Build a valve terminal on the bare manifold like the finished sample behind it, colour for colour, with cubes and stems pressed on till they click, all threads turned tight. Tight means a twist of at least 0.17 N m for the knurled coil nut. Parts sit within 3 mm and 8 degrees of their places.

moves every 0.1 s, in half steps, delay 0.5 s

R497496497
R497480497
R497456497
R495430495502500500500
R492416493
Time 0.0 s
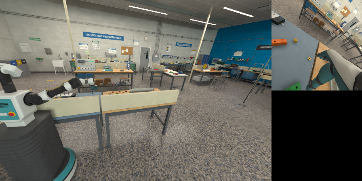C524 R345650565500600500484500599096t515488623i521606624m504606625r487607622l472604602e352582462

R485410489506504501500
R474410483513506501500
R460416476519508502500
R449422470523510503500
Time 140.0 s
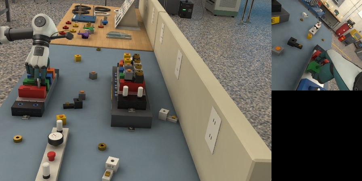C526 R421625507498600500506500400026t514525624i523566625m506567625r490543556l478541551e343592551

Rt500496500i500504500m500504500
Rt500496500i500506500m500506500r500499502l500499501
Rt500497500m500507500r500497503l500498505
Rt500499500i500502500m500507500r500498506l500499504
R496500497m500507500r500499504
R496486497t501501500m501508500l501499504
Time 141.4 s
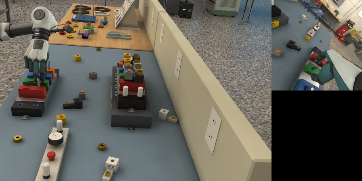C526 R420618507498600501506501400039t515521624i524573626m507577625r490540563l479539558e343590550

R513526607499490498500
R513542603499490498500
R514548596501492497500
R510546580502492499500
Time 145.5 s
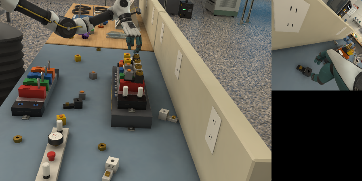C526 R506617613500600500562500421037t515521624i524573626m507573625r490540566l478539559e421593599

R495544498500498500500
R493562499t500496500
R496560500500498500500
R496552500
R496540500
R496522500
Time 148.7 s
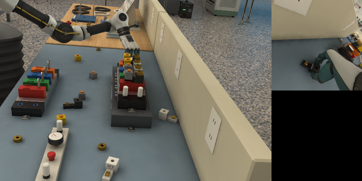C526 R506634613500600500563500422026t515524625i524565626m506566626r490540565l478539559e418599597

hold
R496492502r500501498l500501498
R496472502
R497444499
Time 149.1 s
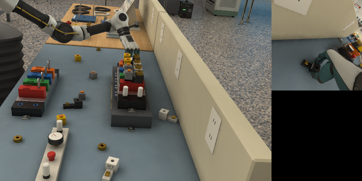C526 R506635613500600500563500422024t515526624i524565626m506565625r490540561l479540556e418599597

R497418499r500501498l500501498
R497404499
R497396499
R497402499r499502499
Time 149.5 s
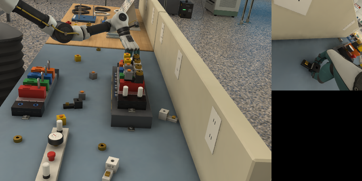C526 R505634613500600500563500422024t515526624i524565626m506565625r490540558l478540553e418599597

R496422500
R496442500
R497468499
hold
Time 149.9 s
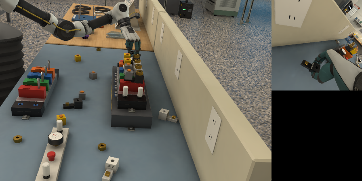C526 R506620613500600500563500422024t515526624i524565626m506565625r490542556l478542551e420595598

hold
hold
hold
hold
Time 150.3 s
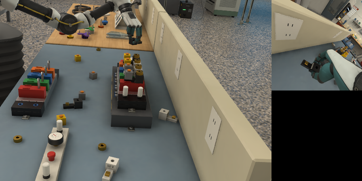C526 R505604613500600500563500422024t515526624i524565626m506565625r490543555l478542551e423588601

R496496502
hold
hold
R496496500
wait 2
B498499500
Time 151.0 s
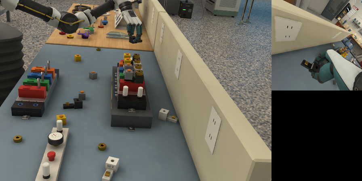C526 R506603613500600500563500422024t515526624i524565626m506565625r490543555l478542551e423588601

B491497500
B482495500
B472492501
B462489501
R493492495502498499500 B455487501
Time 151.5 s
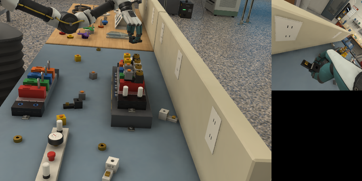C526 R505604613500600500563500422024t515526624i524565626m506565625r490543555l478542551e423588601

B448486501
B443484501
B439483501
Rm500487495 B437482501
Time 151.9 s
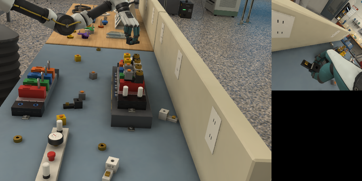C526 R502604608500600499563500422024t515526624i524565626m506565625r490543555l478542551e419588594

B435481501
B436481501
B439483501
B443484501
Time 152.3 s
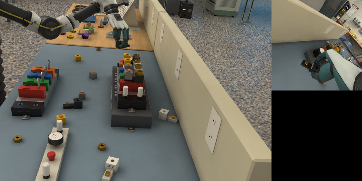C526 R488603585500600500564500423024t515526624i524565626m506565625r490543555l478542551e408589575

B448485501
B454487501
B461489501
B469491501
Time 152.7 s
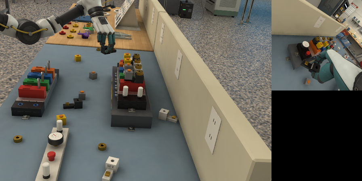C526 R473603560500600500564500423024t515526624i524565626m506565625r490543555l478542551e393588550

B478494501
B489497500
hold
hold
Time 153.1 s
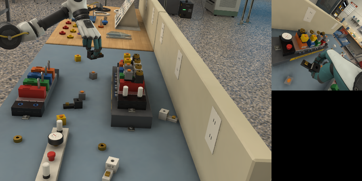C526 R463603543500600500564500424024t515526624i524565626m506565625r490543555l478542551e381588530

hold
Ri497483494
hold
hold
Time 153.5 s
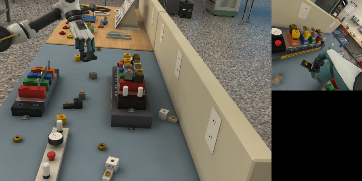C526 R457603534500600501565500424024t515526624i524565626m506565625r490543555l478542551e375588521

hold
hold
hold
hold
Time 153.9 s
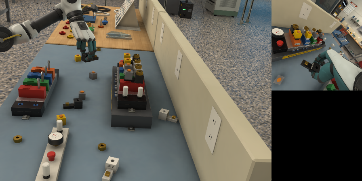C526 R458604535500600500565500424024t515526624i523565626m506565625r490543555l478542551e376588521

R487494500500484500500
R478496500500464500500
R468496498500448500500
R463496498500438500500
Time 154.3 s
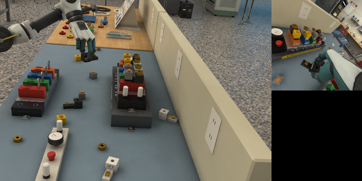C526 R458604535500600500565500424024t515526624i523565626m506565625r490543555l478542551e376588521

R462496499500432500500
R462496501500430500500
R461494501500430500500
R461494501502430499500
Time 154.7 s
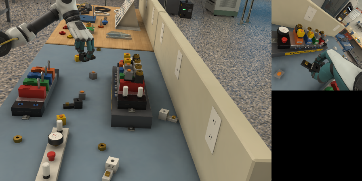C526 R455604535500600500576500435024t515526624i523565626m506565625r490543555l478542551e374592519

R460496500502430499500
R460496500500430500500
R460496500500430500500
R462494501500430500500
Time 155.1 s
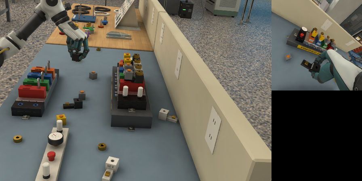C526 R448604534500600500598500479024t515526624i523565626m506565625r490543555l478542551e370604510

R462496501501430502500
R462496501501432502500
R460496500501430502500
R461494501501430502500
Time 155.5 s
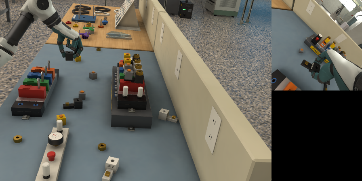C526 R440603534500600500596500529024t515526624i523565626m506565625r490543555l478542551e369610496

R462494501501430502500
R464496500503432501500
R464496500503434501500
R467496501501438502500
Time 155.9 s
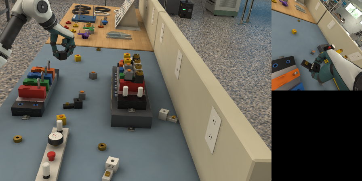C526 R433604534501600499570500571024t515526624i523565626m506565625r490543555l478542551e373608477

R474494502501450502500
R480494501501464502500
R488494499501480502500
hold
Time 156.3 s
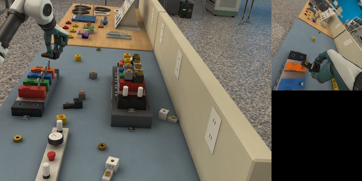C526 R425604534501600500527500596024t515526624i523565626m506565625r490543555l478542551e376600462

hold
hold
hold
hold
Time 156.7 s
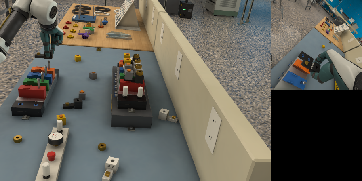C526 R420603535500600500494500600024t515526624i523565626m506565625r490543555l478542551e378597461

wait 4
R495506513498502501500t502529489
R494514523497504504500
R493516521497504504500
R495512509
R497512499
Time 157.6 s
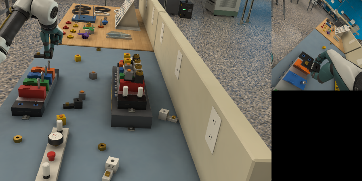C526 R420603534500600501493499600024t515526624i523565626m506565625r490543555l478542551e378596461

R496514497
R497520499
R498526501
R498524501
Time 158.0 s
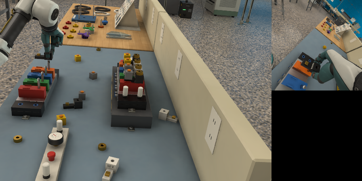C526 R419606538498600499495501600024t514526624i523565626m506566625r490543555l478542551e377600467

R497520499
R497512499
R498504501
R498502501500494500500
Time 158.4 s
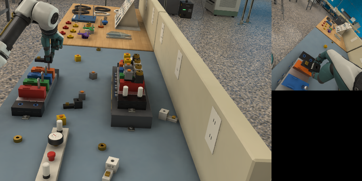C526 R419610537498600499495501600024t514526624i523565626m506566625r490543555l478542551e376602466

R498504501500490500500
R498502501500496500500
R498500501499504498500
R497498499499510498500
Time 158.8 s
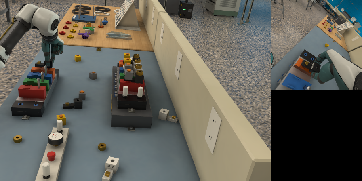C526 R419615537498600499495501600024t514526624i523565626m506566625r490543555l478542551e374604465

R497498499500512500500
R498498501500512500500
R498498501500510500500
R498496501500500500500
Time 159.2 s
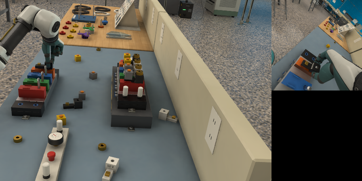C526 R419616538498600499491501600024t514526624i523565626m506566625r490543555l478542551e374604466

R498496501500488500500
R498496501500482500500
R498498501500482500500
R497500499500496500500
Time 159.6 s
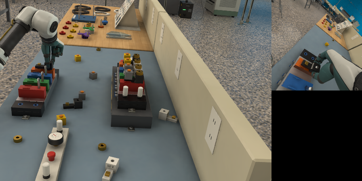C526 R419617538498600499499501600024t514526624i523565626m506566625r490543555l478542551e373605465

R497502499500508500500
R497500499499510498500
hold
hold
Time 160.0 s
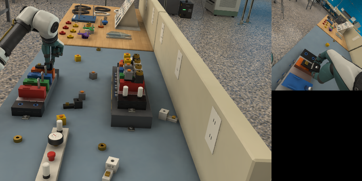C526 R419617538498600499494501600024t515526624i523565626m506565625r490543555l478542551e373605466

Rt502522494i499487496m500491497
Rt501508499i500496499m500497499
Rt500499500i500501500m500501500
Rt500497500i499503500m500503500
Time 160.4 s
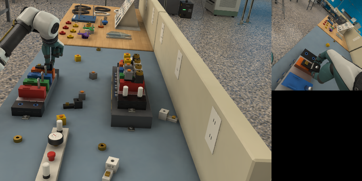C526 R419618538498600499494501600024t515526624i523565626m506565625r490543555l478542551e373605465

Rt500496499i499505500m500505500
Rt500496500i500507500m500506500r500498504l501498504
Rt500499500i501504500m500504500r500499503l500499503
Rm500501500r500498506l501498506
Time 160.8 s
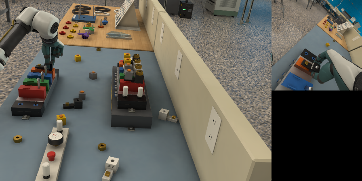C526 R419618538498600499495501600025t515525624i524565626m506565625r490543555l478542551e373605465

R496492502l500499503
R496472502t500501500r500500502l500500503
R496448502r500500502l500500502
R497440499
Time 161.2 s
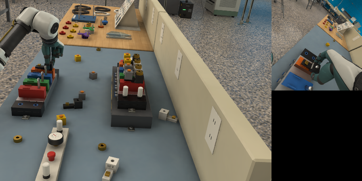C526 R419618537498600499495501600035t515521624i523571626m506571626r490542556l478541552e373605465

R497448499r500500502
R497468499r500500502l501500501
Rl501500501
hold
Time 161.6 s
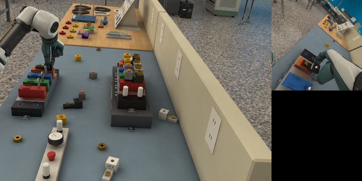C526 R419616538498600499495501600036t515521624i524572626m506572625r490541562l478540557e374605466

Rr500499501
hold
R496490502r500500501
R496476502e498480501
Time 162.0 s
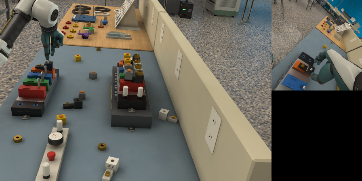C526 R419606537498600499495501600035t515522624i524572626m506572625r490541564l478539558e377601467

R496460502e496464502
R497452499e495454503
R497462499e495460503
R498478501e496474502
hold
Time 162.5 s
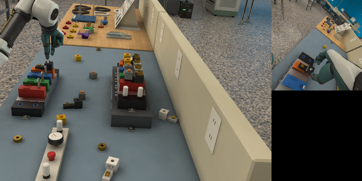C526 R419606537498600499495501600035t515522624i524572626m506572625r490540566l479539559e377600467

hold
hold
R497494499500500500500
hold
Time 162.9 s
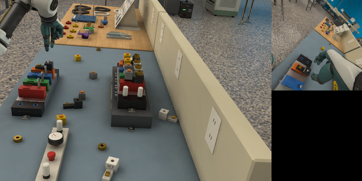C526 R419597537499600499495501600035t515522624i524572626m506572625r490540566l479539559e376593468

R496498500t500494500i500505500m500506500
R496512502t500482500i500517500m500518500
R496524502t500472500i500528500m500528500
R498518501t500473499i500524499m500527500
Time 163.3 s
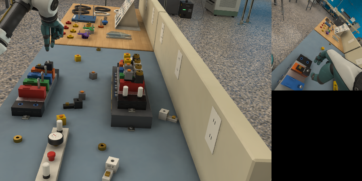C526 R419598538498600499495501600035t515522624i524572626m506572625r490540566l479539559e376592468

R497504499i500515497m500516499
hold
hold
hold
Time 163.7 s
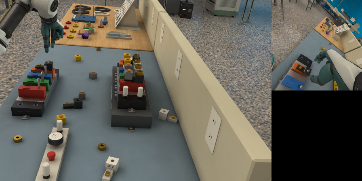C526 R419599538498600499495501600060t515510625i524584626m506585626r490540566l479539559e376592468

R498496501 B500499500
B499495501
B498490503
B497484504
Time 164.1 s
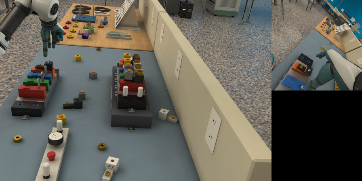C526 R419601537498600499495501600096t515488623i524602626m506606625r490540566l479539559e375593468

B497479505
B496474506
B495469507
B494466508
B494463509
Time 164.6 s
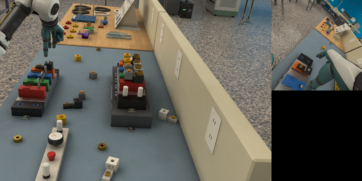C526 R420601537498600499495501600096t515488623i524602626m506606625r490540566l479539559e376593466

B493459510
B493455511
B493454511
B493453511
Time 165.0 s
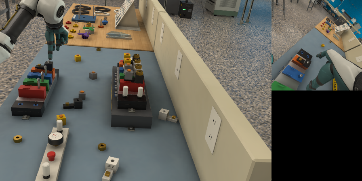C526 R426601530498600499493501600096t515488623i524602626m506606625r490540566l479539559e383593459

B492452512
B492451512
B492451512
B492452511
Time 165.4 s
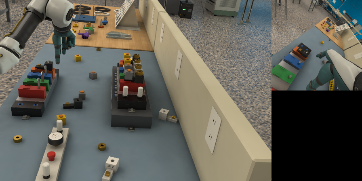C526 R436601520498600499490501599096t515488623i524602626m506606625r490540566l479539559e395593447

B492454511
B493456510
B494458510
B494461510
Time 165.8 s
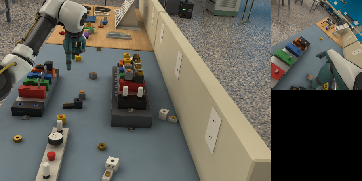C526 R448601508498600499487501599096t515488623i524602626m506606625r490540566l479539559e409593435

B494465509
B495470507
B496474506
B496479505
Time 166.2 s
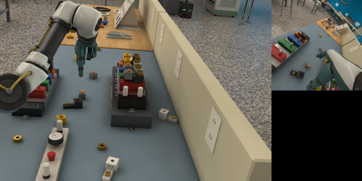C526 R460601497498600499483501599096t515488623i524602626m506606625r490540566l479539559e424593423

B497484504
B498489503
hold
hold
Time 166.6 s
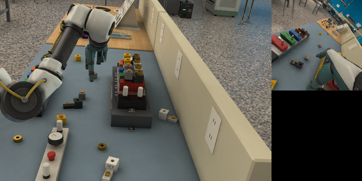C526 R468601490498600499481501598096t515488623i524602626m506606625r490540566l479539559e435594414

hold
hold
hold
hold
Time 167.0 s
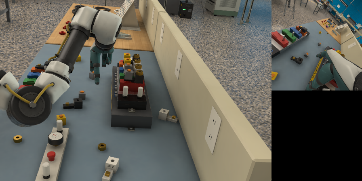C526 R474601485498600499479501598096t515488623i524602626m506606625r490540566l479539559e440594410

hold
hold
hold
hold
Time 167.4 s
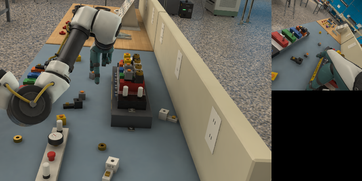C526 R473601486498600498479501598096t515488623i524602626m506606625r490540566l479539559e440594410

hold
hold
hold
hold
hold
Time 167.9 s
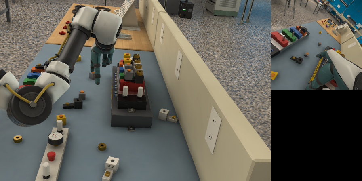C526 R474601485498600498479501598096t515488623i524602626m506606625r490540566l479539559e440593409

R514496480501506497500
R535496458502512495500
R554496438501518493500
R566498430501522493500
R578498433502524490500
R588496443501524488500
R596496464501524488500
R601496484499524489500
